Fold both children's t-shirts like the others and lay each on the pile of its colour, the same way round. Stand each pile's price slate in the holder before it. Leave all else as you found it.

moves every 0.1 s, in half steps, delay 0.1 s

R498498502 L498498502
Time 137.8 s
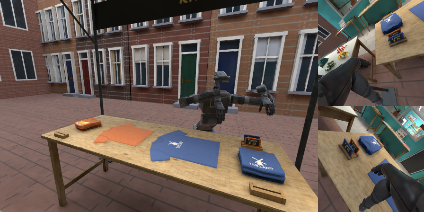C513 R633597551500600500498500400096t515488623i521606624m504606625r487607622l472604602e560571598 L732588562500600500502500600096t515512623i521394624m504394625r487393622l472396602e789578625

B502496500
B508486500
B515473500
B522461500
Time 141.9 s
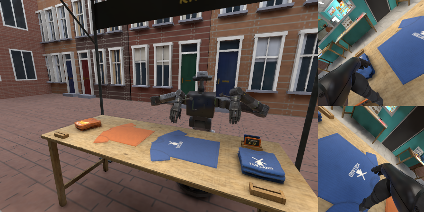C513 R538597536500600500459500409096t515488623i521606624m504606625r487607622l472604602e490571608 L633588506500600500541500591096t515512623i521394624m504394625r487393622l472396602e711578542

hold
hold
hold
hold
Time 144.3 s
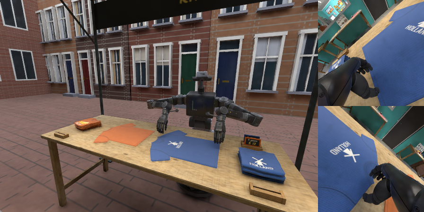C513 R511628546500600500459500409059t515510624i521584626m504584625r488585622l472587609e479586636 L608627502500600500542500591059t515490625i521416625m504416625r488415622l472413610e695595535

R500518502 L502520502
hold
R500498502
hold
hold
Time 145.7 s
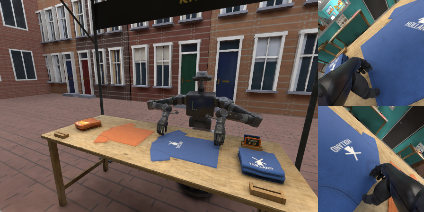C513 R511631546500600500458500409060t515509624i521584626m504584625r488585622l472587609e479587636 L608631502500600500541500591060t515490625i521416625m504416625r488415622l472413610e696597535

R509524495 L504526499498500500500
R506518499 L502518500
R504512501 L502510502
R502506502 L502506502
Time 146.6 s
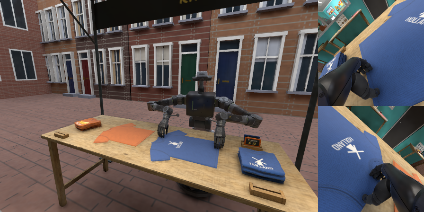C513 R512635545500600499458499409060t515509624i521584626m504584625r488585622l472587609e479589635 L608635501500600499541501591060t515491624i521416625m504416625r488415622l472413610e696599536

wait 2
Rm500501501
L502504502
Li501500500
Lm499500501
Ri501500500 Lt500501500
Li500499500
Rm500502501
Rt500503500i500497500m500498501r500497500l500497500 Lt500498500i500503500m500503500r500503500l500502500
Rt500507500m500498500r500494500l500494500 Lt501493500m500502500r500506500l500507500
Rt501521498i499490499m500494499 L502506502t501480498i499510499m500506499r500506500
Rt502533493i499483498m500491498r500495500l500496500 Lt502468494i499516498m501509498r500505500
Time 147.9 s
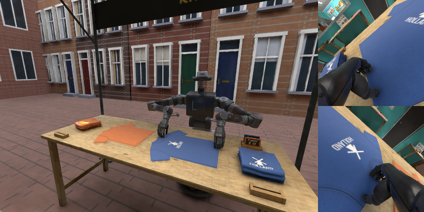C513 R512635545500600499458499409051t515515624i521581625m504582625r488580622l472582609e479589635 L608635501500600499542501591052t515485624i521420625m504418625r488420622l472419610e696599536

R500504502t503534491i499480497m500489498r500495500l500496500 Lt503466491i499519497m501512498r500505500l500504499
R500504502t502520494m500490499r500492500l500492500 Lt502479494i500515498m500511499r500508500l500508500
Rt500501500i500492499m500493500r500490500l500490500 Lt500497500i500507499r500510500l500510500
R501504504t499492504i501497500m500496501r500490500l500490500 L501502504t499508504i500502501m500505501r500510500l500510500
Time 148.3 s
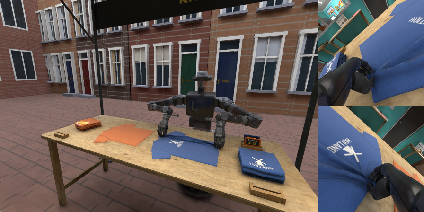C513 R512635545500600500458500409007t517544618i520565623m504568623r488572622l472574609e479589635 L608635501500600499541501591006t517455618i521437623m504431623r488429622l472427609e696599536

R501504504t498490505i501499501r500493500l500493500 L501504504t498510504i500500501r500508500l500507500
Rt499491504i500501501m500499501r500495500l500495500 Lt499509503i500499501r500505500l500505500
R501506504r500497500l500497500 Lt499506502m500501501r500504500l500503500
Rt500495501i500501501m500499501r500497500l500497500 L502506502t499505502i500498501l500502500
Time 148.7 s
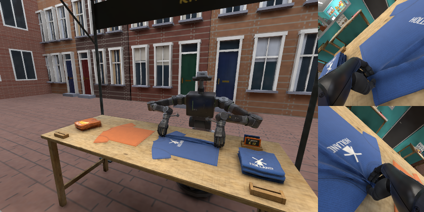C513 R512635545500600499458499409016t516534622i521564624m504566624r488564622l472565609e479589635 L608635501500600499541501591016t516466622i521437624m504434624r488437622l472435609e696599537

Lt499504502m500500501
Rt499493501i500504501m500502501r500502500l500502500 L501508504t500506501i500495501m500497501r500497500l500497500
Rt499489502i500508501m500506501r500509500l500509500 L501508504t500511501i500491501m500493501r500491500l500491500
Rt499487502i500511501m500509501r500511500l500512500 L501506504t500514501i500489501m500491501r500489500l500489500
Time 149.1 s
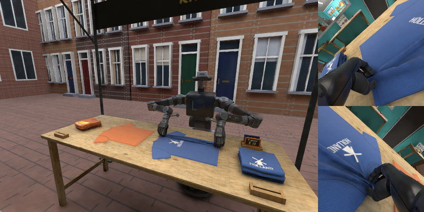C513 R512635545500600499458499409022t515530623i521566625m504567624r488566622l472567609e479589635 L608635501500600499541501591021t515470623i521435624m504433624r488435622l472432609e696599537

Rt500488502i500511501m500509501r500510500l500511500 Lt500513501i501489501m500491501r500489500l500490500
R500506502t500488501i501509501m500507501 Lt500511501i501491501m500493501
Rt500489500m500505500 Lt500509501i501493501m500494501
Rt500491500i501504500m500504500 Li500494501
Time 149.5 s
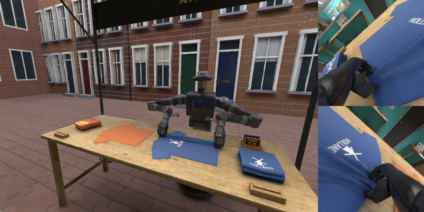C513 R512635545500600500458500409042t515519624i521576626m504576625r488575622l472578609e479589635 L608635501500600499541501591041t515481624i521425625m504425625r488424622l472423609e696599537

Rt500499500i500499500m500499500r500498500l500497500 L500506502t500500501i500500501m500501501r500503500l500502500
R502506502t501509499i500497499m500499500r500495500l500494500 Lt501492500i500503500m500502500r500506500l500505500
Rt502524495i499488498m500494499 Lt502477496i499511498m500506499
Rt504539488i499481496m500490498 L502506502t504464488i499519495m500510497l500504500
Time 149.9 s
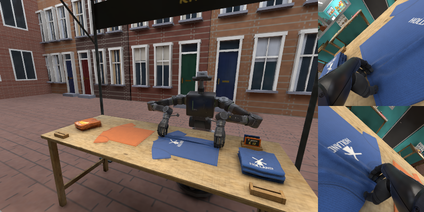C513 R512635545500600500458500409025t516531622i521569624m504573624r488571622l472573609e479589635 L608635501500600499541501591026t516470623i521430625m504427625r488429622l472427609e696599536

Rt504540483i499478494m500488497 Lt504462484i499522494m500512497r500503500l500503500
Rt503526488i500483495m500490498r500496500l501496500 L502504502t502478490i500515496m500510498r500505500l500505500
Rt501511496i500487497m500493499r500494500l501494500 Lt500494499i500508499m500505500r500506500l501506500
R501504504t500504500i500490498m500496500r500494500l500494500 L502504502t499501502i500505500m500501501r500506500l501506500
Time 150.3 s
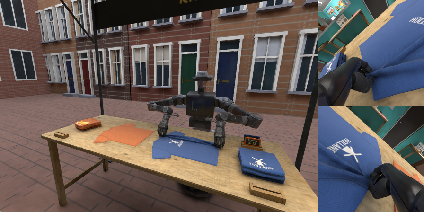C513 R512635545500600500458500409001t518548617i521563624m504565623r488567622l473569609e479590635 L608635501500600499541501591001t517453618i521438623m504437623r488434622l472432610e696599537

Rt499499502i500493499m500497501r500494500l500495500 Lt499504503i500503500r500505500l500505500
R502508502t499495503i500495499r500495500l500495500 Lt499506503m500501501r500504500l500504500
Rt499495503i500496500m500499501 Lt499506503i500501500m500500501r500503500
R501506504t499493502i500499500m500501500r500500499l500499500 Lt499507503i500499501m500499501r499500500l500500499
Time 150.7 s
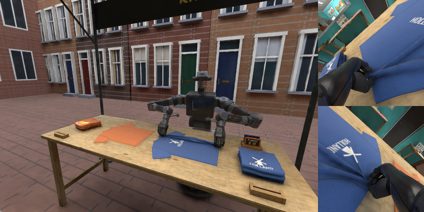C513 R512635545500600499458499409005t516542621i521561624m504563624r488561622l472562609e479590635 L608635501500600499541501591006t516460622i521439624m504438624r488440622l473438609e696599537

Rt499489503i500503501m500503501r500504500l500504500 L501506504t499510502i500496501m500497501r500496500l500496500
Rt499487503i500505501m500504501r500506500l500506500 Lt499512502i500495501m500496501r500494500l500494500
Rt499488502i500505501 Lt499512502i501494501r500495500l500495500
Rt499490502i500506501l500503500 Lt499511502i501494501m500496501r500497500l500497500
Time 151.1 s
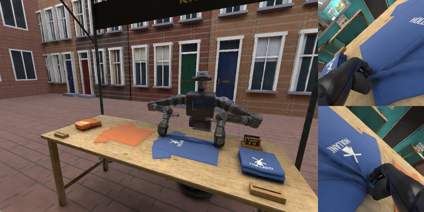C513 R512635545500600499458499409017t515532623i521563625m504565624r488566622l472568609e479590635 L608635501500600499541501591016t515467623i521437624m504435624r487434622l472432609e696599537

Rt499496501i500501501m500499501r500498500l500498500 Lt500504502i500498501m500500501r500502500l500502500
Rt500504500m500500501r500495500l500495500 L500506502t500497500r500505500l500505500
Rt501516496i500493498m500497499 Lt502483495i499508498m500504499
R501506504t503526491i500487496m500494498r500496500l500497500 Lt503472488i499514495m500507497
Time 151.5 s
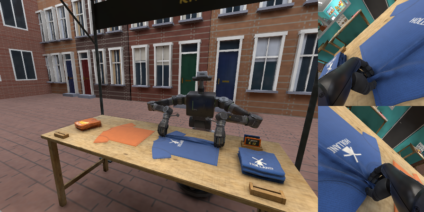C513 R512635545500600499458499409009t515538622i521561624m504563624r488562622l472564609e479589635 L608635501500600499541501591007t516460621i520439624m504437624r487438622l472436609e696599536

Rt504529487i500485494m500492497l500498500 Lt504469485i500517494m500509497r500502500
R501504504t504528484i499482493m500491497r500498500l500498500 Lt504473485i500516494m500508497l500501500
Rt504529484i499481493r500498500l500498500 Lt504472484i500517493m500508497l500502500
Rt505530482i499480492m501491496r500498500l500498500 Lt504472483i499519493m500508497r500502500l500503500
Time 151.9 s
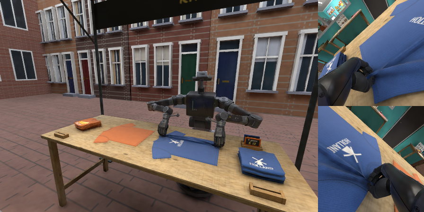C513 R512635545500600499458499409002t516544621i520560624m503561624r488560622l472562609e479590635 L608635501500600499541501591000t517455620i521440624m504440623r487440622l472437609e696599537

R499506504t505531481i500479491m501490496r500498500l500498500 Lt504471482m501509497r500502500
Ri499478491m501489496r500497500l500497500 L500506502i498521492r500503500l500502500
Lt504470482m501510497l500502500
R502508502t504532480m500488496 Li498522491r500502500
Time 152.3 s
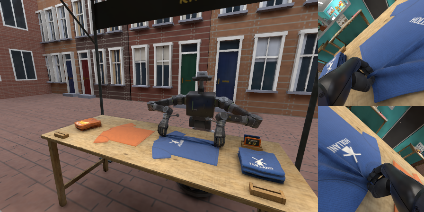C513 R512635545500600499458499409001t515544621i517560624m504560624r488557622l472558609e479590635 L608635501499600499542501591000t517455621i520440624m505441624r487443622l472441609e696599537

Rt506532480i501477490r500498500 Lt504469481m500510496l500502500
Rl500499500 L502506500502500498500i501523491r500502500
Rt506533480m501489495 Lm500510496
R504506503t503534479i494478491m501488495r500498499l500498500 Lt505469481l500501500
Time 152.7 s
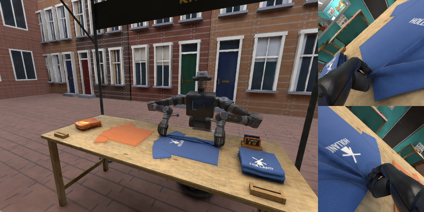C513 R512635545500600499458499409001t519543622i528558624m504560625r488556622l472557609e479590635 L608635501500600499542501591000t520454621i524440625m504442624r487445622l472442609e696599536

R504506503i492479491 Li497524490m500511496r500501500l500501500
Ri494477490 Lt501468480r500501500l500502500
Rt505534479r500499500
Ri502475489 Li501526489r500501500
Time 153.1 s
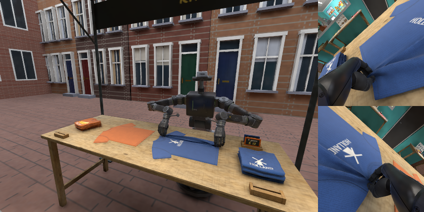C513 R512635545500600499458499409000t517544621i521560625m504559625r488555621l472556609e479590635 L608635501499600499542501591000t517453621i517439625m503444624r487446622l472444609e696599536

Rm500488495 Lt504468480
Rr500499500 Lr500501500
Rl500499500 L502508502m502510495
R497506504 L502506502r500501500l501501500
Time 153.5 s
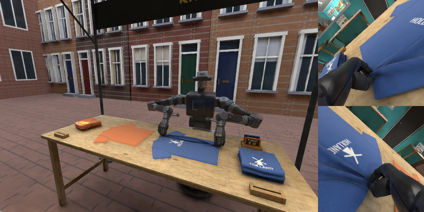C513 R513635545500600499458499409000t516544621i519560625m503559625r487554622l472556609e479590635 L608635501499600499542501591000t518453621i519439626m504444624r487447622l472444609e696599537

R496498499 L500498498t503468479
R494488497 L499488494
R493476493 L497478490502500498500i500527488
R493468491500498500500t505534478m502488494r500499500 L497468490
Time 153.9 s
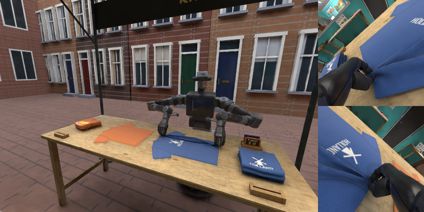C513 R511632544500600500458500409000t516545621i519560625m503559625r487554622l472555609e479589634 L608632500500600500542499591000t519453621i520439626m505444624r487447622l473445609e696598536

R493464489i501474488 L497462490
R491464489 L496462485
R492460485 L494462483
R490460482 L495462481
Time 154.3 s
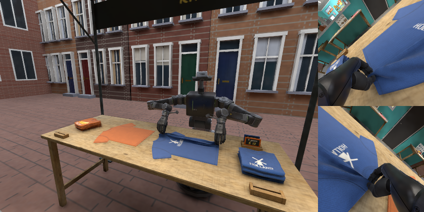C513 R510625541500600500459500409000t517544621i520560625m505559625r487553622l472555609e479586632 L607625496500600501542499591000t519453621i521439626m505444624r487447622l473445609e693596534

R491460481502500500500 L493460479
R489458480 L493458477
R487456478500500500500 L491456477
R487456476 L489456476
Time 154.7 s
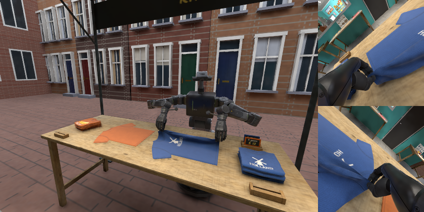C513 R507617537500600501459501409000t517544621i520560625m505559625r487553622l472555609e480583628 L605618492500600501542499591000t519453621i521439626m505444624r487447622l473445609e689593531

R487456474 L489454474
R487458474 L490458472
R488456472 L488458470
R486458472 L488458472e471472488
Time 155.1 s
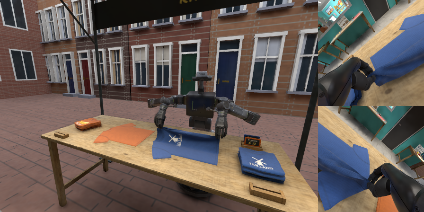C513 R504608530500600501459501409000t517544621i520560626m505559625r487553622l472555609e482579623 L602608485500600501542499591000t519453621i521439626m505444624r487447622l473445609e684589529

R486458472 L488458472
R486458472 L486458470
R486460470 L486460470
R486462470 L486462470
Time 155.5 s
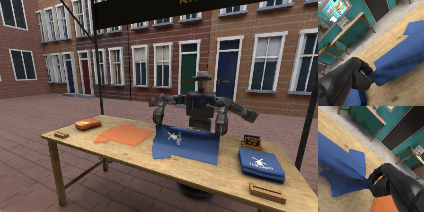C513 R502601525500600501459501409000t517544621i520560626m505559625r487553622l472555609e484575617 L600601480501600501542499591000t519453621i521439626m505444624r487447622l473445609e678584527

R486464470 L486464470
R488466470 L486466470
R486468472 L486468472
R488470472 L488470472
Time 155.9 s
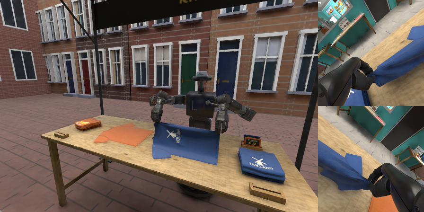C513 R498594517500600501459501409000t517544621i520560625m505559625r487553622l472555609e487572612 L596594472501600501542499591000t519453621i521439626m505444624r487447622l473445609e672579525

R489472474 L487474474
R489474476 L489474476
R491478479 L489478480
R492480483 L490480482
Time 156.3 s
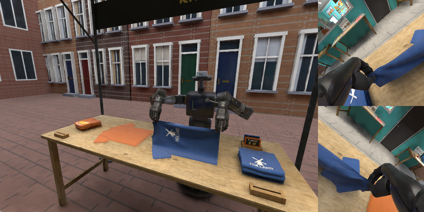C513 R496589512500600501459501409000t517544622i520560625m505559625r487553622l472555609e490568607 L594589467500600501542499591000t519453621i521439626m505444624r487447622l473445609e666576524

R497488492 L495490491
R498494498
hold
hold
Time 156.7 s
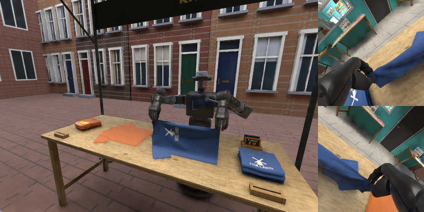C513 R496588511500600501459501409000t517544622i520560625m505559625r487553622l472555609e491568606 L593588466500600500542499591000t519453621i521439626m505444624r487447622l473445609e665575524

hold
hold
hold
hold
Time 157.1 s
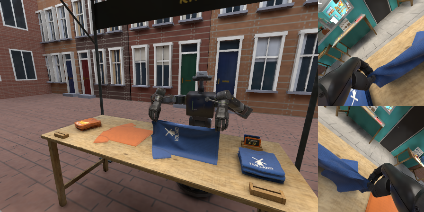C513 R496588511500600501459501409000t517544622i520560625m505559625r487553622l472555609e491568606 L593589466500600500542499591000t519453621i521439626m505444624r487447622l473445609e665575524

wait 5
R503504506 L503502506
R506510513 L504508513
R508514517 L508514517
R508516517 L510514518
R507518519 L509518519
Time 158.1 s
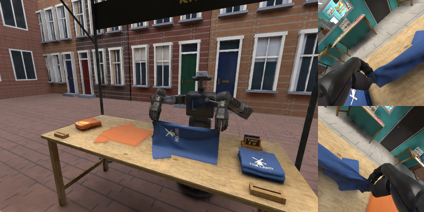C513 R497591514500600501459501409000t517544622i520560625m505559625r487553622l472555609e489570608 L595591469500600500542500591000t519453621i521439626m505444624r487447622l473445609e668577524

R509518521 L509518519
R509520523498502500500 L511520522
R511522524 L513520524
R511522524500500500500 L511520526
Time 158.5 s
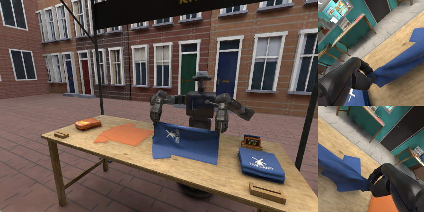C513 R499596518500600500458500409000t517544621i520560626m505559625r487553622l472555609e487572612 L596596473500600500542500591000t519453621i521439626m505444624r487447622l473445609e672581525

R511522526 L513522526
R510524528 L513522526e525510506
R512522528 L514524528
R514524528 L514524530
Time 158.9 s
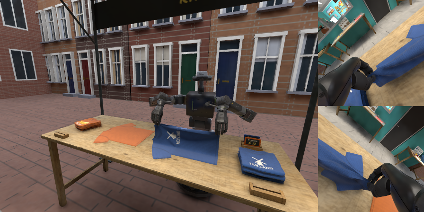C513 R501601523500600500458500409000t517544621i520560626m505559625r487553622l472555609e484575617 L599601478500600500542500591000t519453621i521439626m505444624r487447622l473445609e677583526

R514524530 L514524530
R514526530 L514524530
R516526531 L514524530
R516526531 L514526530
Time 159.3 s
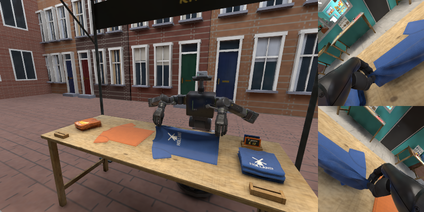C513 R504607529500600500458500409000t517544621i520560626m505559625r487553622l472555609e482578622 L601606484500600500542500591000t519453621i521439626m505444624r487447622l473445609e682587528

R514524530 L516526531
R514526532 L516528531
R514528530 L514528528
R514528530 L512528530
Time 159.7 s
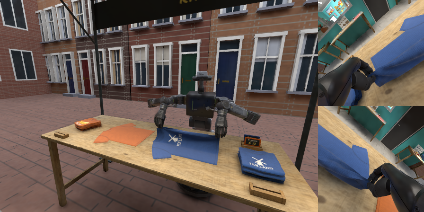C513 R506613535500600500458500409000t517544621i520560626m505559625r487553622l472555609e481581627 L604612490500600500542500591000t519453621i521439626m505444624r487447622l473445609e687590530

R514528528 L514528528
R512528528 L514528528
R512528528 L514528528
R512526528 L512526528
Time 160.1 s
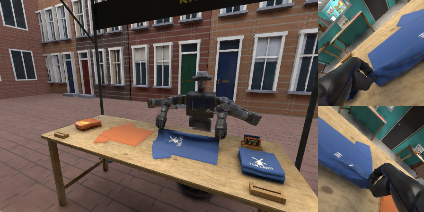C513 R509619540500600500458500409000t517544621i520560626m505559625r487553622l472555609e480583631 L607619496500600500542500591000t519453621i521439626m505444624r487447622l473445609e692593533

R512526528 L513526526
R513526526 L513524526
R513524526 L513524526
R513522526 L511522526
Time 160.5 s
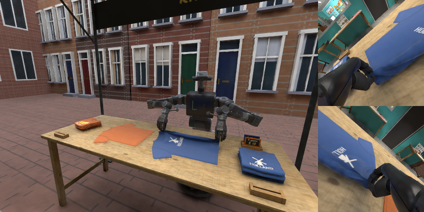C513 R511625545500600500458500409000t517544621i520560625m505559625r487553622l472555609e479585635 L609624501500600500542500591000t519453621i521439626m505444624r487447622l473445609e696595535

R511520524 L511520524
R511520524 L511518524
R509518521 L511518522
R511516522 L511518522e515500506
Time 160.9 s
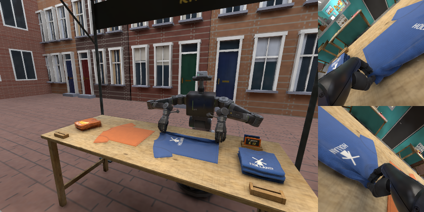C513 R513628549500600500458500409000t517544621i520560625m505559625r487553622l472555609e478587638 L611628505500600500542500591000t519453621i521439626m505444624r487447622l473445609e699597537

R509514519 L509514519
R508512517 L508512517
R506510515 L506510515
L505506511
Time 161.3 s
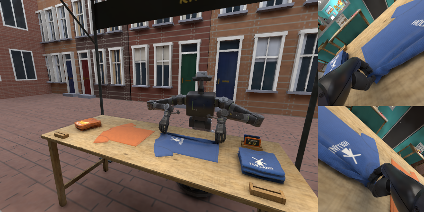C513 R515632553500600500458500409000t517544621i520560625m505559625r487553622l472555609e478588640 L613631508500600500542500591000t519453621i521439626m505444624r487447622l473445609e701597538

hold
R500498502 L502498502
hold
hold
hold
